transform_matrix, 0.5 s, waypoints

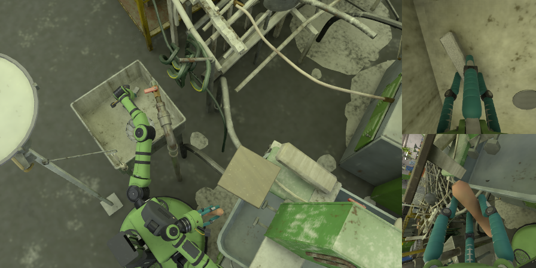R 296 -109 1058, 89 -15 -43, -28 -92 -28, 44. L 354 736 589, 23 16 -96, 39 -92 -6, 39. Camera 126 -215 2808, 18 23 -96, 79 -61 1
right matrix: 0.352 -0.284 0.892 0.296 -0.371 -0.917 -0.145 -0.109 0.859 -0.279 -0.428 1.058; gripper: 0.044
left matrix: 0.890 0.391 0.235 0.354 0.362 -0.919 0.158 0.736 0.277 -0.055 -0.959 0.589; gripper: 0.039

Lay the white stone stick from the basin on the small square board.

right matrix: 0.350 -0.284 0.893 0.296 -0.371 -0.917 -0.146 -0.108 0.860 -0.280 -0.426 1.058; gripper: 0.035
left matrix: 0.898 0.370 0.238 0.356 0.337 -0.926 0.168 0.735 0.283 -0.071 -0.957 0.614; gripper: 0.028
